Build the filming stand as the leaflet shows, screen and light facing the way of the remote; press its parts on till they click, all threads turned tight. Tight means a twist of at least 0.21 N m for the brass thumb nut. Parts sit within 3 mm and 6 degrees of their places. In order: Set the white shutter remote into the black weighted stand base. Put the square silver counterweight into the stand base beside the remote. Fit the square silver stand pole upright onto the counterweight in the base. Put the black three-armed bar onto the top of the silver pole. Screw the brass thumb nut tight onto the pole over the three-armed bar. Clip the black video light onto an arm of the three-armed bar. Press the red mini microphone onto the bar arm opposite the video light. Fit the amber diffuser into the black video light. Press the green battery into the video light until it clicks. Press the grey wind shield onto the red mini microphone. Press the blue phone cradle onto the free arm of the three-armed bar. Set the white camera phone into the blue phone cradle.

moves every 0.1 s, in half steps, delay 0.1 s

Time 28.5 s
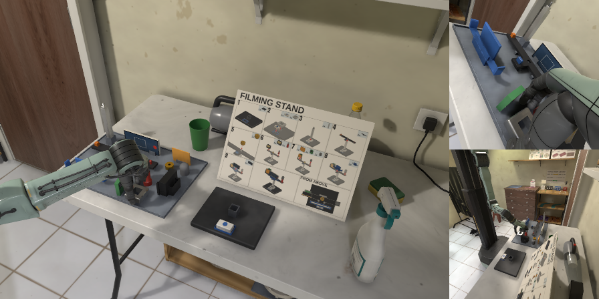C538 R434706464500600500487500599064t520514648i531596650m508598650r487548579e368652393

Ri500495500m500495500
Ri500495500m500495500
Ri500495500m500495500
Ri500496500m500495500
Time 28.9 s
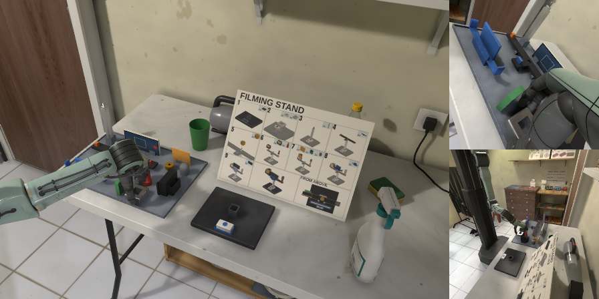C538 R434706464500600500487500599059t519513648i531590650m508592650r487548579e368652393

Ri500496500m500495500
Ri500496500m500501500
Ri500496500m500501500
Ri500496500
Ri500496500
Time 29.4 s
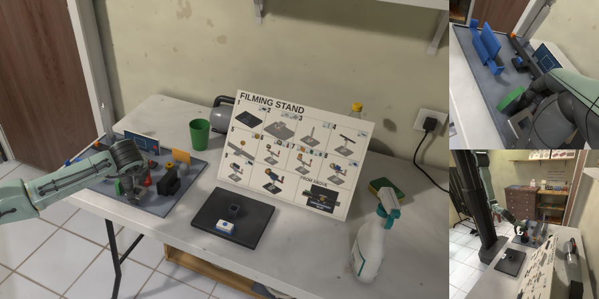C538 R434706465500600500487500599056t519512648i531585650m508592650r487548579e368652393

Ri500496500
Rt500507500i500499500m500497499
Rt501517499i499495499m500493498r500500498
Rt502526497i499491497m500489497r500500496
Rt501527496i498489497m500488497
